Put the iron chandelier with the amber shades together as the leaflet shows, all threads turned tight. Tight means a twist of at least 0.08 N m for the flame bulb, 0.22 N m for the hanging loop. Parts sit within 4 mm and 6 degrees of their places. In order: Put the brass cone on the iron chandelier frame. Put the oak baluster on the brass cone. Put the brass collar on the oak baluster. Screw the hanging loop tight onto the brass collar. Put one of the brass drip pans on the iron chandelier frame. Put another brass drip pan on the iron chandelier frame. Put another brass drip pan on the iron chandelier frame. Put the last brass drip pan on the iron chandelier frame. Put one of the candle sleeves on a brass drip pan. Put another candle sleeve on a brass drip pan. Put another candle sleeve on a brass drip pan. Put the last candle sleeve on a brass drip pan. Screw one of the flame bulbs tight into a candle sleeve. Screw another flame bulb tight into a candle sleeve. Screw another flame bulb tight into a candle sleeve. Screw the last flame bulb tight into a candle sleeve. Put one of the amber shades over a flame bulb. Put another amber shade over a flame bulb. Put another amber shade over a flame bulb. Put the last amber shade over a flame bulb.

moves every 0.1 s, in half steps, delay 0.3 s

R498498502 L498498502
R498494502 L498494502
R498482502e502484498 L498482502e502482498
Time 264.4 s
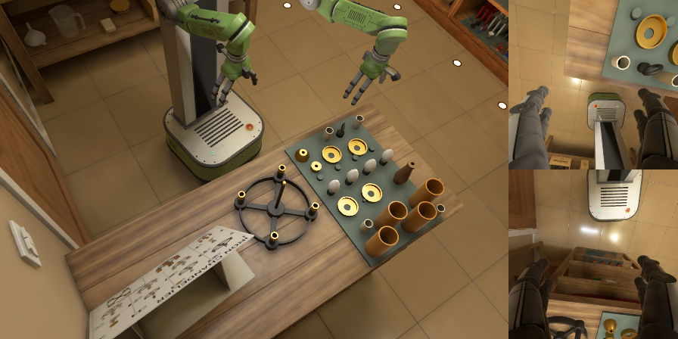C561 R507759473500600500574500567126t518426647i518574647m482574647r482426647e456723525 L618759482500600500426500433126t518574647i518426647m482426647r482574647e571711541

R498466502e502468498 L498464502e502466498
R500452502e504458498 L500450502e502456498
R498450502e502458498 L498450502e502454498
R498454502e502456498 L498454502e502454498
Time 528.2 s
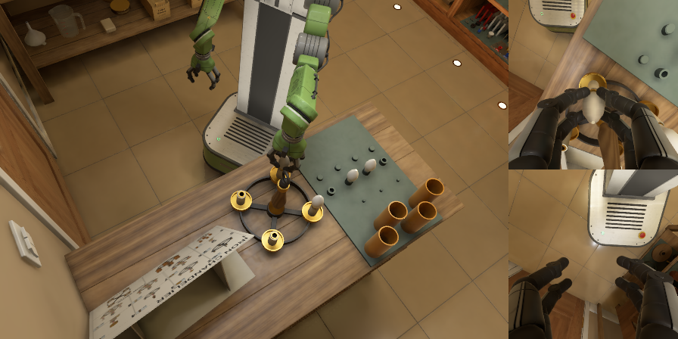C561 R475830542500600500592500461070t518457647i518543647m482543647r482457647e497726603 L546761407500600500590500457008t519512646i518487646m482487645r482513645e562717479

L502498502498604500500
L502498502498604500500
L502498502500602500500
L502498500500602500500
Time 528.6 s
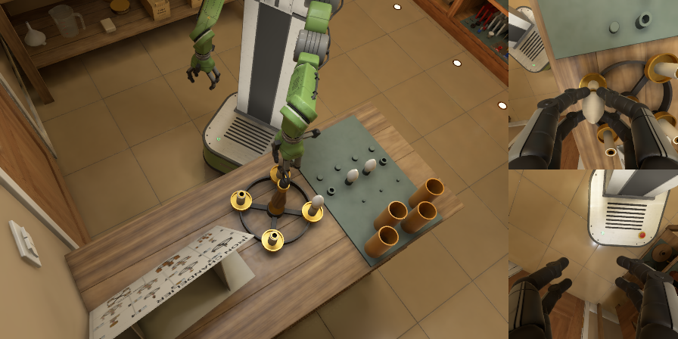C561 R475830542500600500592500461070t518457647i518543647m482543647r482457647e497726603 L546761407500600501525501403008t519512646i518488646m482487645r482513645e562714480

L502498500500604500500
L502498502500604500500
L502498502500602500500t499492497i501514494m501510496r501490496
L502498500500602502500
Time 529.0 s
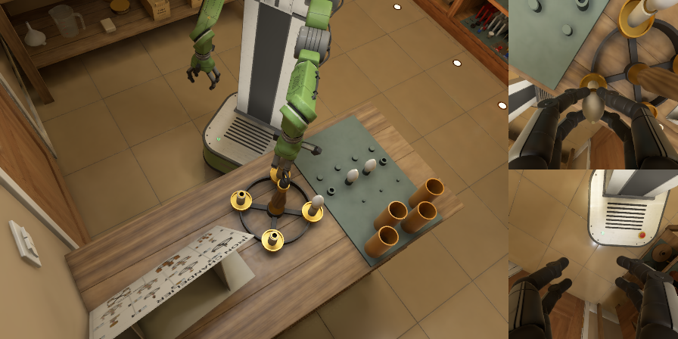C561 R475830542500600500592500461070t518457647i518543647m482543647r482457647e497726603 L546761407501600500451501413008t519511646i518488646m482487645r482513645e562712480

L502498502500604502500
L502498502498604500500
L500498502500596500500t499494497i501510496m501507497r501492497
Re500500500 L500496502500562500500t500498499i500503499m500502499r500497499e500482500
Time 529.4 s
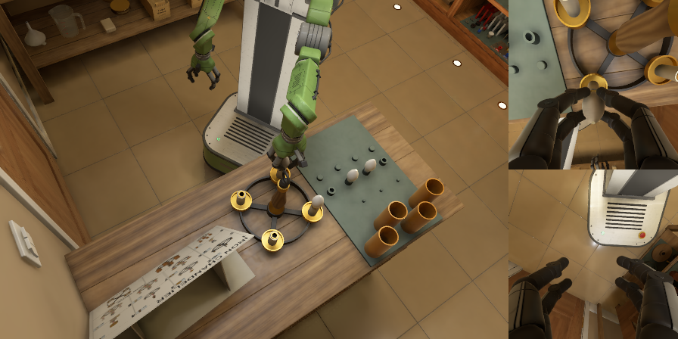C561 R475830542500600500592500461070t518457647i518543647m482543647r482457647e497726603 L546761407500600500404500472008t519512646i518488646m482488645r482513646e563709481

L500496502500524500500t500501500i500499500m500499500r500501500
Lt500501500i500499500m500499500r500501500
L500498502500490500500t500502500i500498500m500498500r500502500
L500498502500454502500t500502500i500498500m500497500r500502500
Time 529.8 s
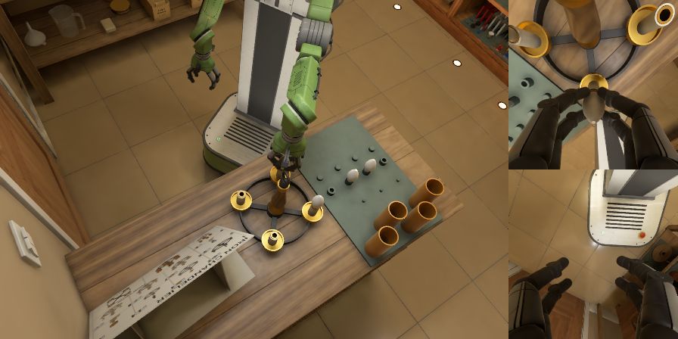C561 R475830542500600500592500461070t518457647i518543647m482543647r482457647e497726603 L546761407500600500404500528009t519513646i518487646m482487645r482514646e563706482

L500498502500418500500t500507500i500493500m500494500r500506500
L502498502500400500500t499509500i500490500m500490500r500510500
L500500502500398500500t499507500i500492500m500492501r500510501
L500500502500396500500i500496500m500497501r500504501
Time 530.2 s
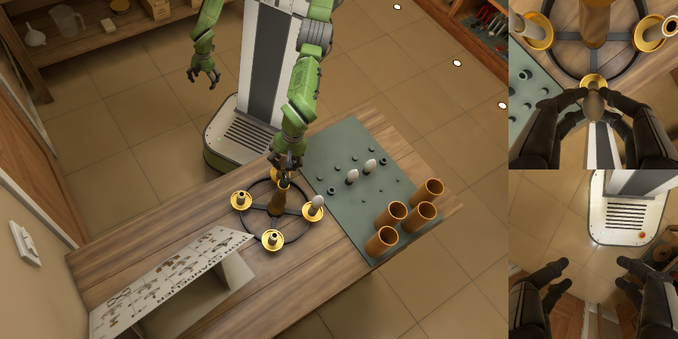C561 R475830542499600500592500461070t518457647i518543647m482543647r482457647e497726603 L546761407500600500400500506014t519515647i518485647m482484646r482516646e563706482

L500498502500396500500r500499500
L502498502500398500500m500501500
L500498502500398500500r500498500
L500498502500396500500
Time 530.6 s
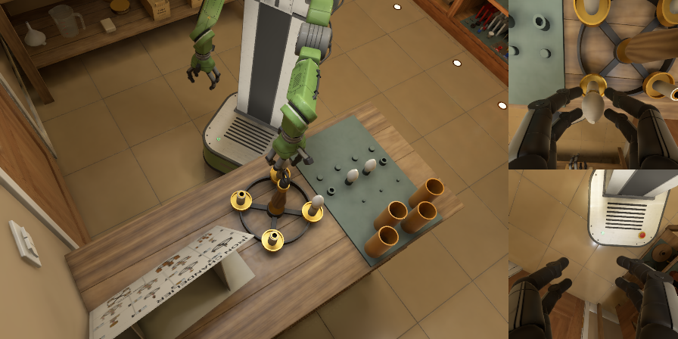C561 R475830542499600500592500461070t518457647i518543647m482543647r482457647e497726603 L546761407500600500418500442030t518523647i518477647m482476646r482526647e563709481

L500500502500396500500
L500500502500396500500
L500498502500398500500
L500498502500398500500
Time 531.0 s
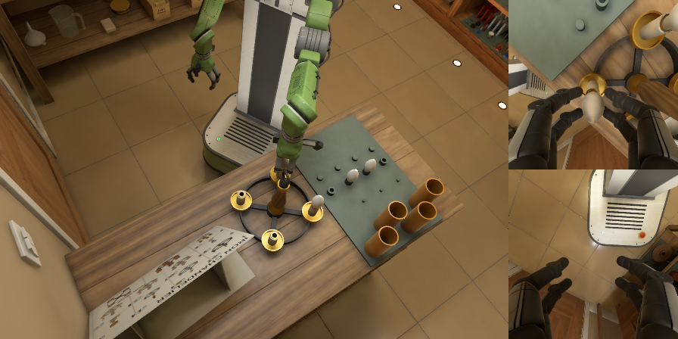C561 R475830542499600500592500461070t518457647i518543647m482543647r482457647e497726603 L546761407500600500491500400031t518523647i518477647m482477647r482523647e563712481

L502498502500398500500
L502500502500396500500
L500498502500396500500
L500498502500398500500
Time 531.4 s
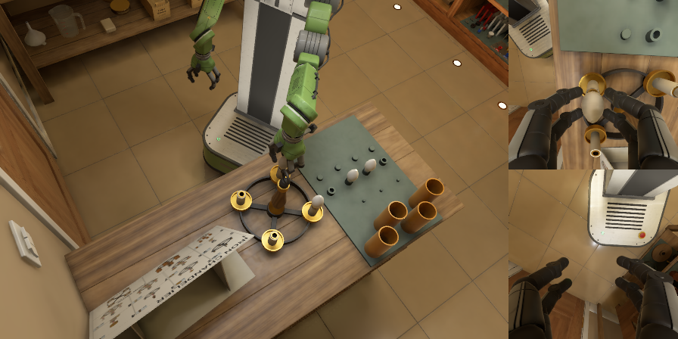C561 R475830542499600500592500461070t518457647i518543647m482543647r482457647e497726603 L546761407500600500555500417031t518523647i518477647m482477646r482523647e562715480

L500500502500398500500
L500498502500396500500
L500498502500396500500
L500498502500398500500
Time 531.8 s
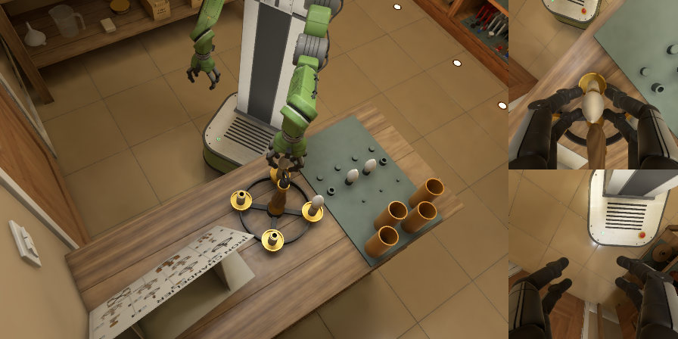C561 R475830542499600500592500461070t518457647i518543647m482543647r482457647e497726603 L546761407500600500599500488031t518523647i518477647m482477646r482523647e562718479

L500500502500398500500
L502498502500396500500
L502498502500396500500
L500498502500398500500
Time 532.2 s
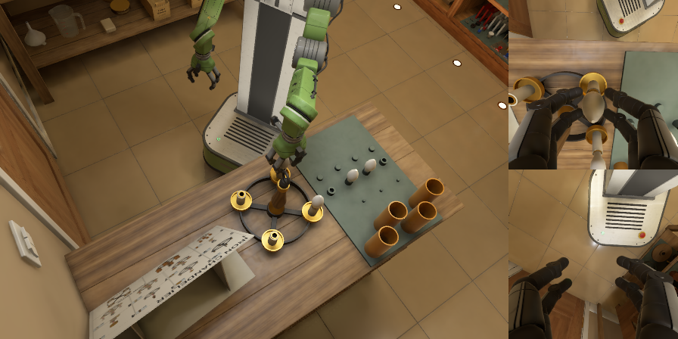C561 R475830542499600500592500461070t518457647i518543647m482543647r482457647e497726603 L546761407500600500579500561031t518523647i518477647m482477646r482523647e562720479

L500498502498398500500
L500498504498396500500
L500498502500396500500t500497500i500503500m500503500r500497500
L500500502500398500500t500495500i500505500m500505500r500495500
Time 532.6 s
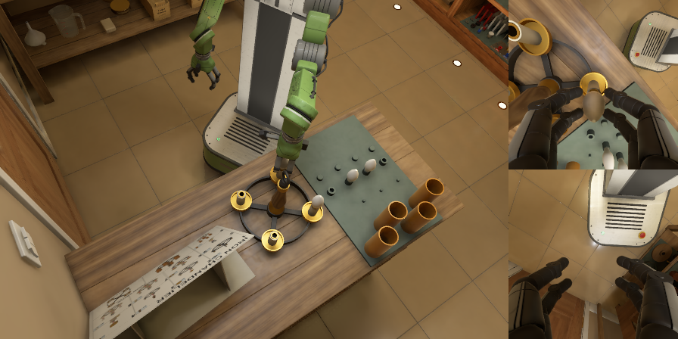C561 R475830542499600500592500461070t518457647i518543647m482543647r482457647e497726603 L546761407500600500514500599031t518523647i518477647m482477646r482523647e562722478

L502498502500404500500t500495500r500495500
L500498502500440500500t500495500i500505500m500505500r500495500
L500498502t500495500i500505500m500505500r500495500
L500500504500498500500t500495500i500505500m500505500r500495500
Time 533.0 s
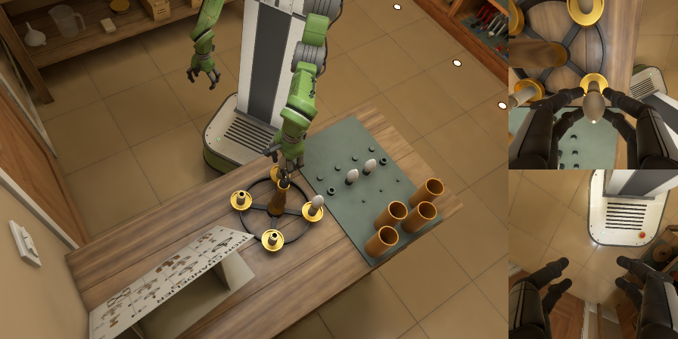C561 R475830542499600500592500461070t518457647i518543647m482543647r482457647e497726603 L546761407500600500441500581024t518520647i518480647m482480647r482520647e562724477

Lt500495500i500505500m500505500r500500499
Lt500501500i500505500m500501500r500501500
Lt500497498i500504498m500505498r500495498
L502500502500506500500t500493497i500509496m500510496r500489497
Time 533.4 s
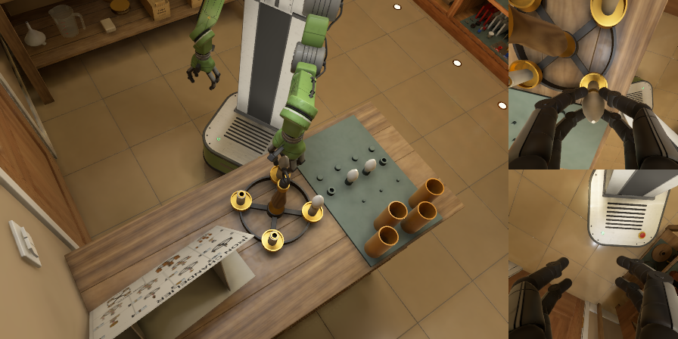C561 R475830542500600500592500461070t518457647i518543647m482543647r482457647e497726603 L546761407500600500428500569014t518515647i518485647m482485647r482515647e562724477

L502500502500544500500t500492497r500489496
L500498502498584500500m500508497r500491497
L500498502498604500500i500508497r500491497
L500498502500608500500t500493497i500509496m500509496r500490496
L502498502500608500500t500492497i500511496m500510496r500489496
